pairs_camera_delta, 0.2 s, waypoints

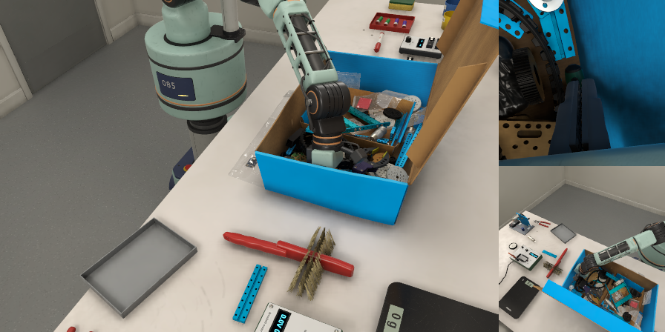R 181 76 1017, 6 94 33, -44 33 -84, 2. Camera 760, -6 -75 -66

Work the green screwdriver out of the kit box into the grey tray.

position x=+2 y=+8 z=+11 rotation rx=-0.1 ry=+0.1 rz=-0.1 grip=+4
